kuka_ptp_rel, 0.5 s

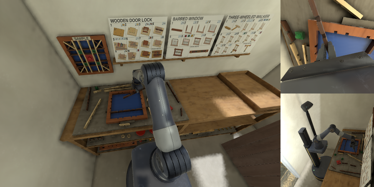R joints -7 59 61 0 54 74, 652 78 100, 11 2 -99, -91 -40 -11, 9. Torso joints 545. Base. Head -8 48. Camera 20 142 769, 66 -10 -74, -15 -99 0

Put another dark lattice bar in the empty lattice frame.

PTP_REL {A1 -11.28, A2 2.54, A3 -1.06, A4 -5.26, A5 -2.38, A6 35.95}
GRIP(0.3)
